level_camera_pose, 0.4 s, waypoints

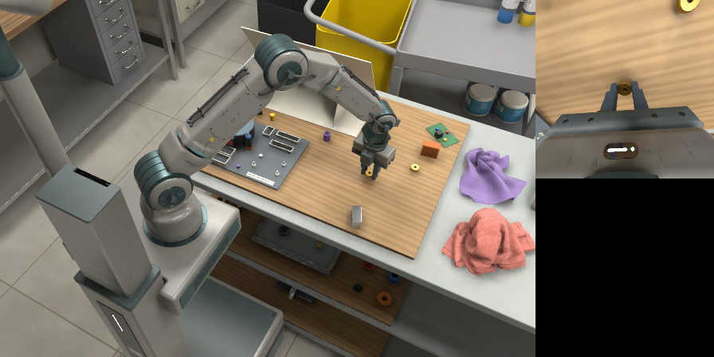R 259 1140 968, 0 100 0, 78 0 -62, 25. Base. Camera 1180, -3 77 64, 100 3 0
R565785492500600500578500438025 B500500500

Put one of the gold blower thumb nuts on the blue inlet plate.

R548776498500600500597500475015
